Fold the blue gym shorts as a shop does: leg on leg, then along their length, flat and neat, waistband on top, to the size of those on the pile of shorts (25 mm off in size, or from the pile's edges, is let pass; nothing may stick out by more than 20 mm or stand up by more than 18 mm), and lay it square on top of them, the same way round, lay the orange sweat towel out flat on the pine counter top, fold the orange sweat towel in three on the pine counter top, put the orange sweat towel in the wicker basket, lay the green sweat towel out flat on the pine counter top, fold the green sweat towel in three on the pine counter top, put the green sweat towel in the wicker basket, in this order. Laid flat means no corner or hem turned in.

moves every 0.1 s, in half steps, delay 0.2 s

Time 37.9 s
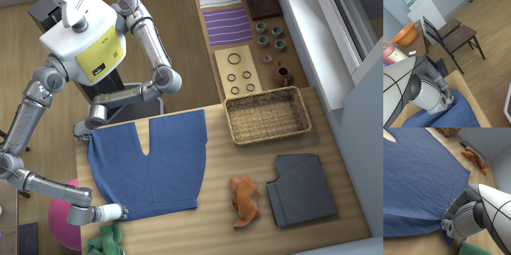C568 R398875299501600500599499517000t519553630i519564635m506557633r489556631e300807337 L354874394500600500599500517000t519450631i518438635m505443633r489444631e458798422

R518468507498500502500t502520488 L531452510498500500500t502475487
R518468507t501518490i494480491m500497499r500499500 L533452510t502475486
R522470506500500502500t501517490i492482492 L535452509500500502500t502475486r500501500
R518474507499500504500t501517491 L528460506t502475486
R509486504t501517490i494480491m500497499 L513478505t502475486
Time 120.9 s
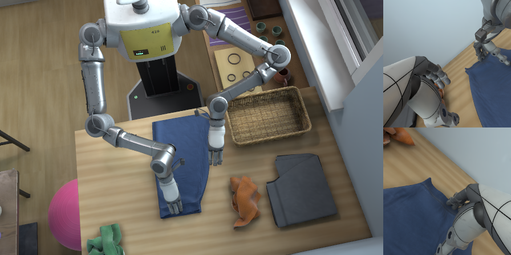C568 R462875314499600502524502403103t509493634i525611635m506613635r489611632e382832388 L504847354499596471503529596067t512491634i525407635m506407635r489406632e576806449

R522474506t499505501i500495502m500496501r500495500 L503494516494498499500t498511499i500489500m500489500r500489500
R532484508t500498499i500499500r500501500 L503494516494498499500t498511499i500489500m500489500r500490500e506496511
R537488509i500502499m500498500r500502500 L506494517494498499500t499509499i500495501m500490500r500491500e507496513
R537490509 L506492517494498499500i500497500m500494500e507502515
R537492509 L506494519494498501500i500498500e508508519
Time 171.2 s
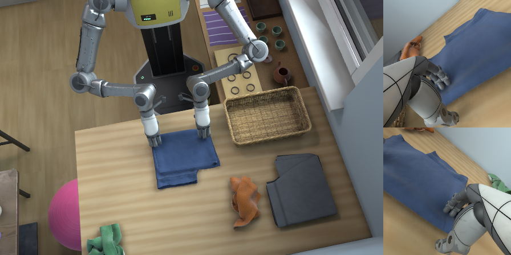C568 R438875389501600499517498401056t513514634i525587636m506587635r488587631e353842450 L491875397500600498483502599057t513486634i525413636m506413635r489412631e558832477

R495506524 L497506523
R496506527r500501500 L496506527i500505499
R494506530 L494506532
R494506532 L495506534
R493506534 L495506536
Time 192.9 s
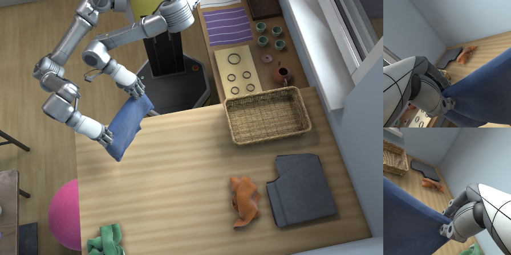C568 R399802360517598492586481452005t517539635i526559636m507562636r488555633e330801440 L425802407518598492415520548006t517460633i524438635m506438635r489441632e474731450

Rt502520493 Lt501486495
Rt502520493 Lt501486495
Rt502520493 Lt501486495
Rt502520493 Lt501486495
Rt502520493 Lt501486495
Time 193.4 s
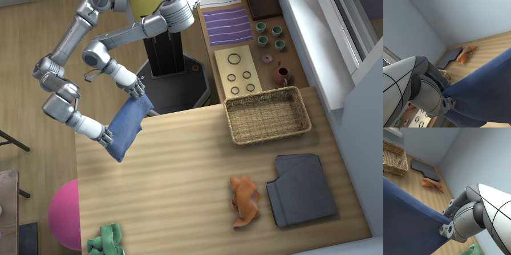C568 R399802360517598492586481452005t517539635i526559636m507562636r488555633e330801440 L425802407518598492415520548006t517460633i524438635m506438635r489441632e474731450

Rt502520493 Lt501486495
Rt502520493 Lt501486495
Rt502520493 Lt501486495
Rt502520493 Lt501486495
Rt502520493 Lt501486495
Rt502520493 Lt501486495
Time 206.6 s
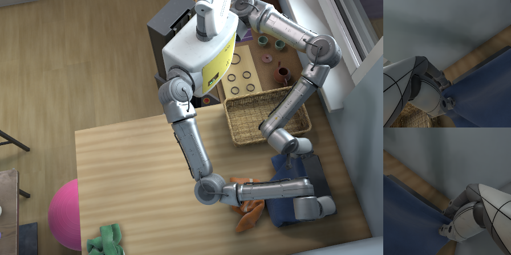C568 R603834294499600499598502520004t517539635i526559636m507561636r488554632e499808310 L592834346498600500402498479005t517460633i524439635m506438635r489441632e601746415

Rt502520493 L498496502t501486495
R498498502500500502500t502520493 Lt501486495
Rt502520493 Lt501486495
Rt502520493 Lt501486495
R499496504t502520493 Lt501486495
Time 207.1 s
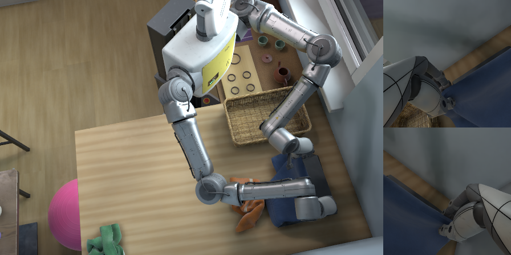C568 R603834294498600500598502520004t517539635i526559636m507561636r488554632e499808310 L592834346498600500402498479005t517460633i524439635m506438635r489441632e601746415

Rt502520493 Lt501486495
Rt502520493 Lt501486495
Rt502520493 Lt501486495
Rt502520493 Lt501486495
Rt502520493 Lt501486495
R503500504t502520493 L503500504t501486495
R507506505t502520493 L507506505t501486495
R514512507t502520493 L514514507t501486495
R516518507498500502500t502520493 L516518509t501486495
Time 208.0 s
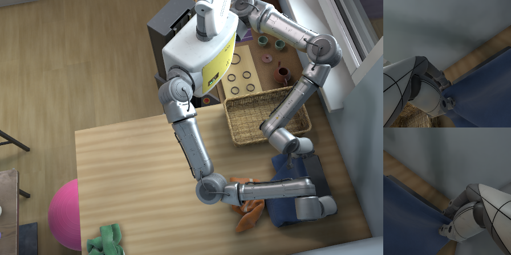C568 R603835294498600500598502520004t517539635i526559636m507561636r488554632e500808311 L593835346498600500402498479005t517460633i524439635m506438635r489441632e602747415

R518520507t502520493 L518520508498500502500t501486495
R518520508498500502500t502520493 L520520508t501486495
R520522508t502520493 L522522508498500502500t501486495
R522524508498500502500t502520493 L522524508t501486495
R524526509t502520493 L522526510498500502500t501486495
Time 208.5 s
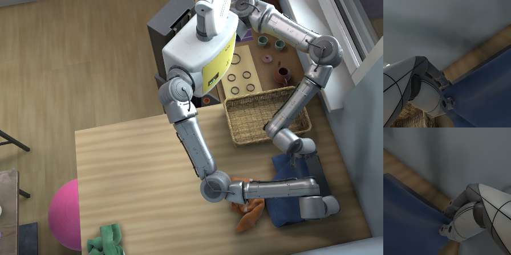C568 R608840295496600499598504520004t517539635i526559636m507561636r488554632e504809313 L597840347497600499402497480005t517460633i524439635m506438635r489441632e604750417

R524526509498500502500t502520493 L524526509498500502500t501486495
R524526509t502520493 L524528509t501486495
R524528509498500502500t502520493 L524530509500500502500t501486495
R522530510t502520493 L524530509499500504500t501486495e511524504
R522530508t502520493 L524532509t501486495e511524506
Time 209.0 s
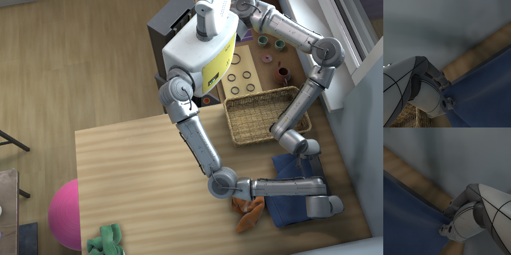C568 R615848296494600499598506520004t517539635i526559636m507561636r488554632e513810317 L604848348495600499402494480005t517460633i524439635m506438635r489441632e609757419

R524530509498500502500t502520493 L524530509t501486495e509526502
R522530510t502520493 L522530510498500502500t501486495e509526502
R522526510t502520493 L522528510t501486495
R522526508498500500500t502520493 L524526509t501486495
R522524508498500502500t502520493 L524524507498500502500t501486495
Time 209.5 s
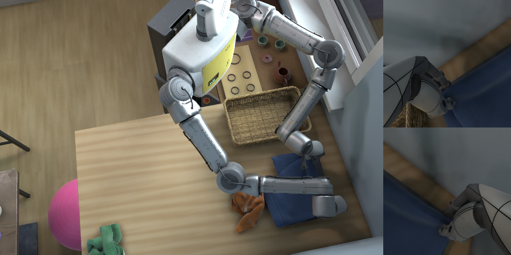C568 R621857298492600498598509520004t517539635i526559636m507561636r488554632e520811322 L610857350492600498402492480005t517460633i524439635m506438635r489441632e612762421

R522522510498500502500t502520493 L522524508t501486495
R520520510498500502500t502520493 L522520508498500502500t501486495
R518516508498500502500t502520493 L520518510t501486495
R518512508t502520493 L518514508498500502500t501486495
R516512507498500502500t502520493 L516512507t501486495
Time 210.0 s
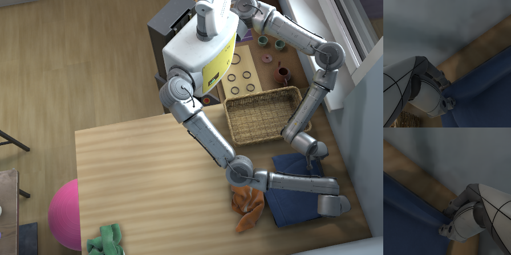C568 R627864299490599498597511520005t517539635i526559636m507561636r488554632e528810328 L616863351490599498403490480006t517460633i524439635m506438635r489441632e614766423

R510508508t502520493 L513508505t501486495
R504502507t502520493 Lt501486496
Rt502520493 Lt501486495
Rt502520493 Lt501486495r500502500
Rt502520493 L501500504t501485495i499509497
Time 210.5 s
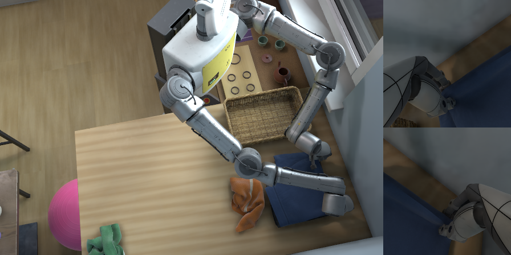C568 R631866300488599497597513520005t517539635i526560636m507562636r488555633e535806333 L619866352488599497403488480006t517460633i524438635m506438635r489441632e616768424

Rt502520493 Lt501485495
R499500504500500498500t502519493i497488495r500499499 Lt501486496
R501498504501500494500t501512496i498493497m500497498r500503499 L503498504501500496500t500491497i499505498m500502499r500498499
R501496506502500491500t501505498i499498498m500498499r500505499 L505498503503500493500t500499500i500500499m500499500r500494499
R499496504502500491500t500497499i500504499m500503499r500510499 L505498503502500491500t499506501i500495500m500495501r500492499
R501496504502500489500t500500499i500501499m500500499r500506499 L505496503502500489500t499504501i500497500m500497500
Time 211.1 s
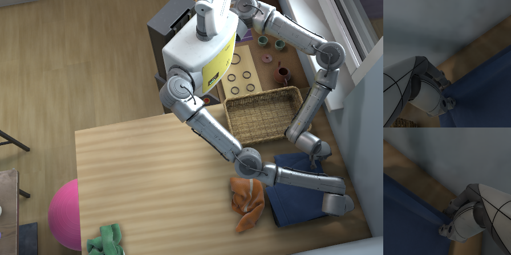C568 R631866300489599497597511520005t517539635i525560636m507562636r488555632e535806333 L620866352490599498403489480006t517460634i525438635m506438635r489442632e616768424

R501496504502500489500t500497500i499504499m499503499r500507500 L503496504502500489500t499507501i500495500m500495500r500493500
R501496506502500491500t500499500r500503500 L501496504502500491500t499503500i500498500m500499500r500497500
R501494506502500491500t499496500i499507500m499506500r500505500 L503496504500500492500t499506500i500495500m500496500r500495500
R501496504502500491500t500498500i500503500m500502500r500502500 L503496504500500492500t500503500i500499500m500499500r500499500
R501496504502500489500t499495499i500504500m500504500r500505500 L503496504502500491500t499506500i500497500m500496500r500496500
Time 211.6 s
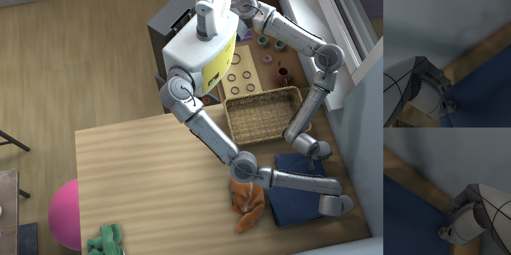C568 R633866300497600499598503521014t516535634i525565635m506565635r488566631e531810331 L621866352498600500402498479020t516467635i525431636m506432636r489431631e614768422

R501494504502500489500i501501500r500503500 L503496504502500491500t500503500i500500499m500499500r500499500
R501494504500500492500t499494499i500504500m500505500r500506500 L503496504502500489500t499506499i500496500m500495500r500495500
R501496506500500492500i500502500m500503500r500503500 L505496503502500489500t500502499i500499500m500498500r500498500
R501496506502500491500t499496500i500505500m500505500r500505500 L505496503502500491500t499505499i500495500m500495500r500495500
R503494505502500491500t500498501 L505496503500500492500i500498500m500498500r500498500
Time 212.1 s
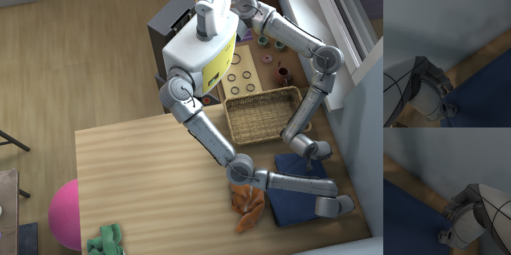C568 R634865300506600501598494521027t515528633i525571635m506572635r488572631e527814329 L623865353507600502402507479031t515474634i525427635m507427636r489427631e612768420

R503494504502500491500t499496501i500507500m500506500r500506500 L503496504500500492500t499506500i500494500m500495500r500495500
R503496504502500491500t500498500i500503500m500503500r500503500 L503496504502500491500i500497500m500497500r500497500e487502486
R503494504502500489500t499496500i500505500m500505500r500505500 L505496503502500491500t499506500i500494500m500494500r500494500
R501490506500500492500t499496500i500505500m500505500r500505500 L505490503502500491500t499505500
R499478504500500498500 L501478504500500498500t499504500
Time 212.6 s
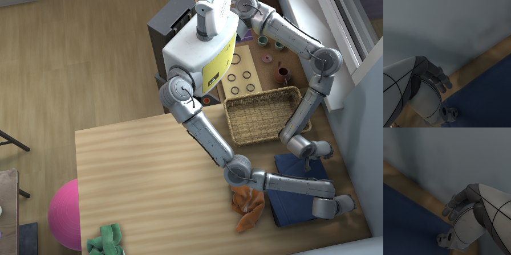C568 R636865301513599503597486520038t514523634i525578635m506578635r488578631e525815329 L625864353514599503403514480042t514480634i525422635m507422636r489422631e610767418

R496464503498500502500 L496466503498500502500
R495458503499500504500 L495460503499500504500t500498500i500499500r500499500
R493458504499500506500 L495458503499500506500t501496500
R495458503499500506500 L496460503499500506500
R495458503499500506500 L496460501499500506500e502474508
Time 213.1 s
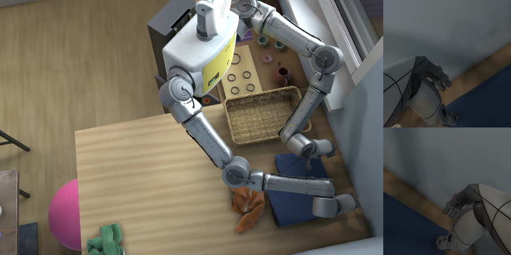C568 R636858301515599503597485520047t513519634i525583635m506583635r488583631e524814327 L625858353515599503403516480051t513485634i525418635m507418636r489417631e610763419

R495460503499500506500 L496460501499500504500
R495464503499500504500 L496464503499500504500
R497478505 L498478502
hold
R498498502 L498500502
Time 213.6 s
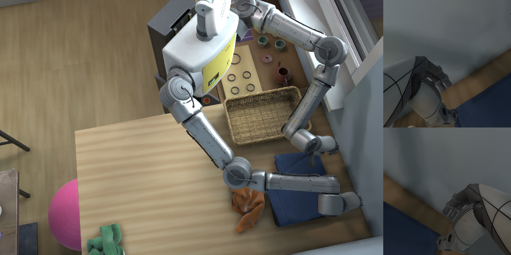C568 R634848301510599502597490520047t513519634i525583635m506583635r488583631e524809325 L624848353510599502403510480047t513481634i525417635m507418636r489417631e612755422

hold
hold
hold
R497496505
hold
hold
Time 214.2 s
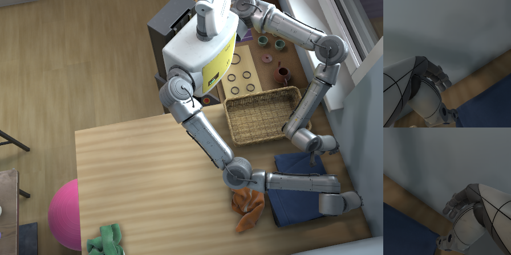C568 R634848301510599502597490520047t513519634i525583635m506583635r488583631e524809325 L623848353510599502403510480047t513481634i525417635m507418636r489417631e612755422

R494508501499500506500t500503500r501499500 L498508498499500506500i500501500m500501500
R491518498498500511500t501506500i500496500m500496500r501496500 L492518493498500511500t501497501i500504500m500505500r500504500
R491522496497500513500t501506500m500495500r500495500 L492522491497500513500t501496501i500505500m500506500r500505500
R489522496497500513500t501505500i500495500r500495500 L492522491497500513500t501496500i500505500m500506499
R487520497497500513500t501504500i500496500m500495500r500495500 L492520493497500513500t501495500i500505500m500504500r500505500
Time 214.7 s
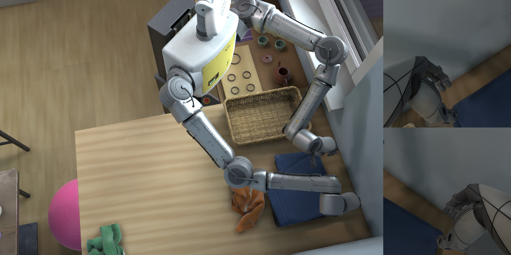C568 R633851300503600501598496521040t514524634i525580635m506580635r489580631e526808326 L622851351504600501402504480041t514479634i525421635m507422636r489420631e612758422

R489520496497500513500i500496500m500495500r500496500 L490522492497500513500t501495500i500504500m500503500r500505500
R489520498497500513500t500500499i500501500m501500500r500497500 L492520491497500513500i500503500
R490522500497500513500t500505499i500498500m500499500 L492522493497500513500t500498500
R492520500t500500501i500499500m500499500 L495522497t500493498i500505499m500502499
R494516501498500502500t500501500i500499500m500499500 L498518500498500502500t500499500i500501500m500500499e497516495
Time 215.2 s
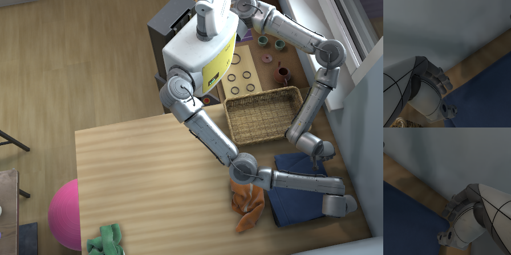C568 R630857298493600499598507521032t515527634i525577635m507576635r489575631e530806328 L620857349493600499402493479031t515473634i525426635m507426635r489426631e614762422

R496516503t500506498i500496499m500497499 L498518502i500499500m500499500e497516495
R497516505t500499500i500498500m500499500 L498518502m500499501e497518495
R497518505 L499518504e497518495
R497520505 L500518502
R497516505 L500518502
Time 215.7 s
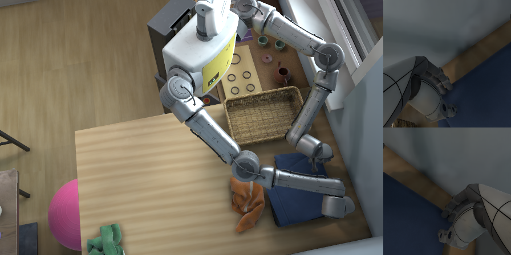C568 R630862298490600498597510521026t515531633i525573635m506573635r489574631e532806330 L620863348490600498403490479029t515472634i525426635m507426635r489426631e614766422

R495516505 L498518502
R495510505 L496512503
Rm500501501
Ri500501501m500502501
Li500501501
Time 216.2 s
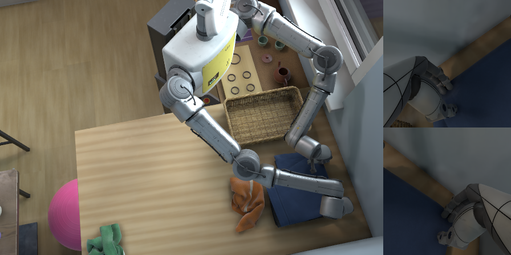C568 R630866298491600498597509520028t515528634i525573635m506572635r489574631e533807332 L620866348491600498403490480030t515472634i525426635m507426636r489426631e613769421

Ri501502501
Rm501503502
R495506503 L499504504i499501500m500500499
R495508503i501503500m501503501 L499506504
R495508505i500503500 Lt500501500
R493508506m500503501 L498506502i500500499
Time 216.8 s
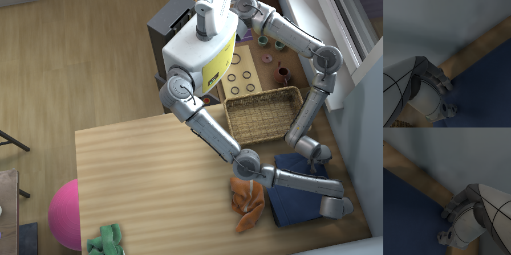C568 R630866297491600498597509520029t515528634i525573635m507573635r489574631e534807332 L620867348491600498403491480029t515472634i525427636m507426635r489426631e613770421

R493508506i500503501
L497506505m499500501
R495510505 L497508505
Rm500503501
Lm500499501
hold
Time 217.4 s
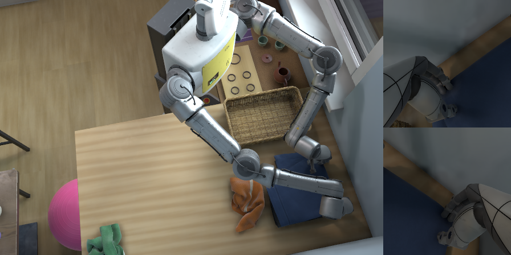C568 R630866297491600498598509520029t515528634i525573635m507573635r489574631e534807332 L620867348491600498403491480030t515473634i525427635m506427635r489426631e613770421

R493510506i500503501 L498508502
hold
L497508505i499500501
Ri501503501
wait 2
R495512505 L497510505
Lt500499500m500498502
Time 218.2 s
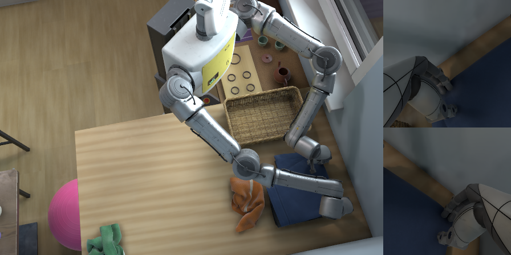C568 R630866298492600498598509520029t515528634i525573635m507574635r489574631e534807332 L620867348491600498403491480030t515473634i524427636m506427635r489426631e613770421

Li500499500
Ri501504501
hold
Lm500498501
Rm500502502
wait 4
Rm500503501 Lm500497501
Li501500500
Lt500501500
hold
hold
Ri501505501
Li499500500
Rm500503501
hold
Ri500504500
L498508502
R493498504 L496496503
R493482504 L496480503
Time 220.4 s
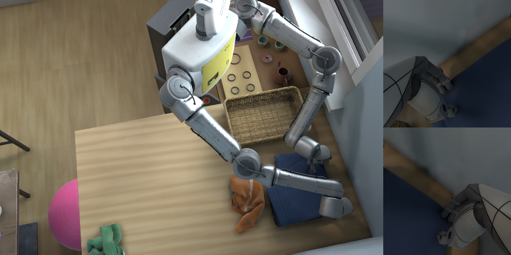C568 R630866298492600498598509520030t515528634i525574635m506574635r489574631e534807332 L620867348491600498403491480030t515473634i525426635m507426635r489426631e613770421

R493470504i501503501 L496468503
R493460506i501501501m500500501 L495460503m499500501
R491456506i500498500m500499500 L495458503m500501500
R493456504i499496500m500498499 L495458503m500502499
R495460503m500498499 L496460503
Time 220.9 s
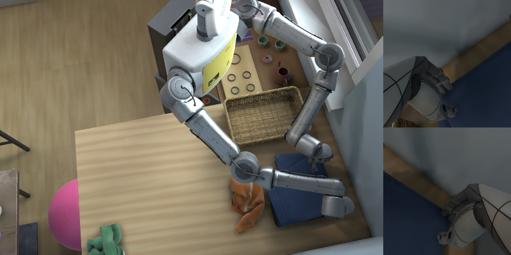C568 R629860298491600498597510520033t515528634i526578636m506576637r489574631e531807330 L619861348490600498403490480031t515473634i524426635m506424637r489426631e614766422

R496462503 L498462500e496478499
R497472505 L498474500t500499500m500501500
hold
hold
hold
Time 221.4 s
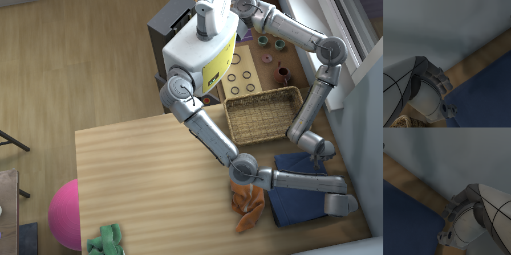C568 R629852298490600498597510520030t515528634i525574636m506574636r489574631e530804327 L618852348490600498403490479029t515472634i524426635m506426636r489426631e614760423

hold
R493494504 L499494504500502500500t500501500i500499500m500499500r500499500
R485488505500502498500t499496500i500504500m500503500r500504500 L497488507500504498500t499505500i500496500m500495500r500495500
R477484507500506498500t499493500i500507500m500507500r500507500 L498484511497508496500t499508500i500492500m500492500r500492500
R467482509500508498500t498490500i500510500m500510500r500510500 L497484513497510496500t498510500i500490500m500490500r500490500
R459482511499510496500t498489500i500511500m500511500r500511500 L495484515499514496500t498511500i500489500m500489500r500489500
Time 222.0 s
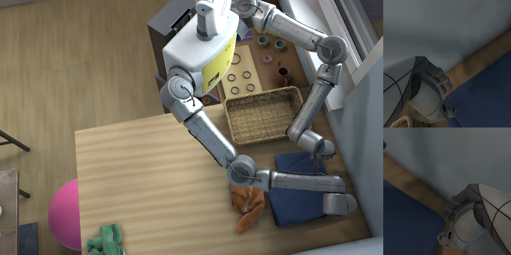C568 R627850298491600498598509519033t514526634i525576636m506575636r489576631e528805326 L618851348491600498402491482034t514474634i525424635m506424636r489423631e614759424

R451480510499512494500t498489499i500511499m500511499r500511500 L493482518499516496500t498511500i500489500m500489500r500489500
R443478510499514494500t498489499i500511499m500511499r500511500 L494480522497518495500t498511500i500489500m500489500r500488500
R437476513499514494500t498489500i500511500m500511500r500511500 L493480524496522493500t498511500i500489500m500489500r500489500
R432476516500516492500t499492500i500508500m500508500r500508500 L493478526498524492500
R428476515500518492500t499495500 L496478527498526492500e512476528
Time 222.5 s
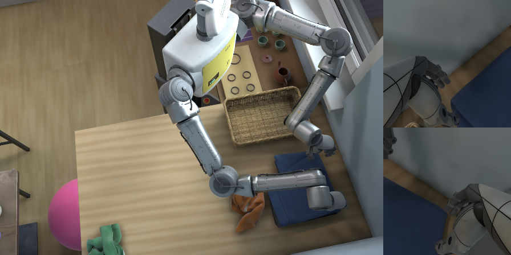C568 R615845300496600497600505508066t512510634i525592635m506592635r489593631e512813318 L617846353495600497400495496067t512491634i525407636m506407636r489406631e617754429

R424476516499520494500 L494478528496526493500
R422476516498520492500 L494478530496528493500
R420476517500520492500e420520490 L494478532496528491500
R416478518500520492500 L492480532496530491500
R416476518500520492500 L492480532496530491500
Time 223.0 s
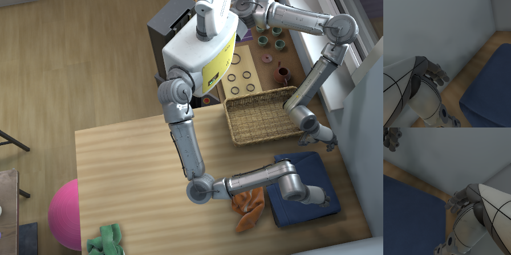C568 R593838304505600495599495489079t511503634i525599635m506599635r489599631e485823313 L616840360503600494403505524079t511497634i525401635m506401636r489401631e622746440

R418478517498522492500 L492480532498528490500
R417480515498522492500 L494482530498528492500
R420482517498520492500 L494484530496528493500e515490542
R422482516499518494500 L494486530496528493500
R428484515499518494500 L494486528496526493500
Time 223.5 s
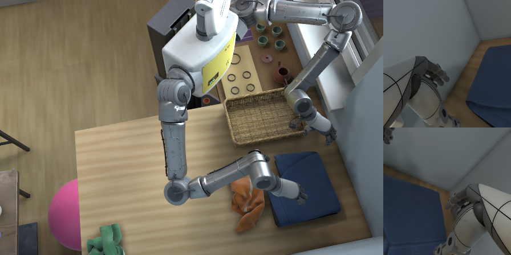C568 R574833308512599492595486472079t511503634i525599635m506599635r489599631e468828314 L614836367509599490412513546079t511497634i525401635m506401636r489401631e626743449

R431486512501518494500 L496490527496524493500
R437490513501516494500 L495490526496522493500
R443492512499514496500 L497492523499520494500
R449494511499514496500 L496494519499518496500
R457494509499512496500 L495496517499516496500e505500523
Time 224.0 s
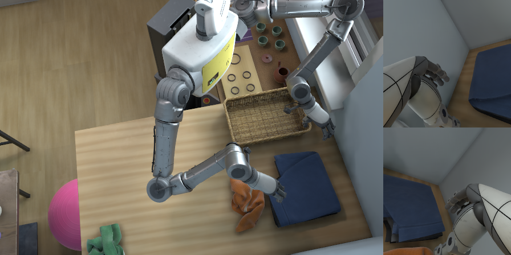C568 R554829311518598489588479457079t511503634i525599635m506599635r489599631e448831318 L613832374514598484428521566079t511497634i525401635m506401636r489401631e630742462

R467498507500508498500 L497498515497512496500e504502518
R477500505500506500500 L498502511498508498500
R485502505500504500500 L499504506500504498500
L499502504500502500500
hold
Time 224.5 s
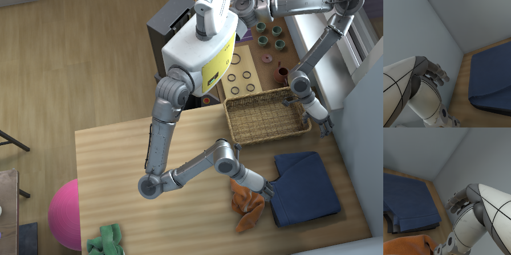C568 R546829313520597487584477450079t511503634i525599635m506599635r489599631e441833321 L612832376515597482435524572079t511497634i525401635m506401636r489401631e631743466

hold
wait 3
R500500500
hold
hold
hold
